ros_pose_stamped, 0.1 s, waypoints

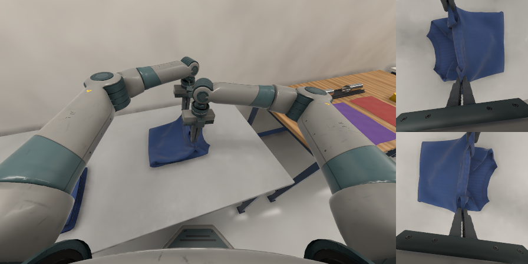R 537 20 931, -4 15 -99, 26 -95 -15, 4. L 732 77 931, -5 15 -99, -26 95 15, 6. Base. Head 0 48. Camera 136 0 1434, 67 0 -75, 0 -100 0
right_pose: {position: {x: 0.5368, y: 0.0199, z: 0.9305}, orientation: {x: -0.988, y: -0.132, z: 0.010, w: 0.077}}
right_gripper: {position: 0.0044}
left_pose: {position: {x: 0.7320, y: 0.0767, z: 0.9310}, orientation: {x: 0.134, y: -0.988, z: -0.076, w: 0.013}}
left_gripper: {position: 0.0056}
base: {forward: 0.0000, left: 0.0000, turn_left: 0.000}
head: {pan: -0.001, tilt: 0.838}

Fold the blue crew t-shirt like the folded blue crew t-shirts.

right_pose: {position: {x: 0.5458, y: -0.0155, z: 0.8858}, orientation: {x: -0.987, y: -0.133, z: 0.013, w: 0.086}}
right_gripper: {position: 0.0042}
left_pose: {position: {x: 0.7405, y: 0.0431, z: 0.8854}, orientation: {x: 0.130, y: -0.987, z: -0.095, w: 0.012}}
left_gripper: {position: 0.0046}
base: {forward: 0.0002, left: -0.0009, turn_left: 0.000}
head: {pan: -0.001, tilt: 0.835}
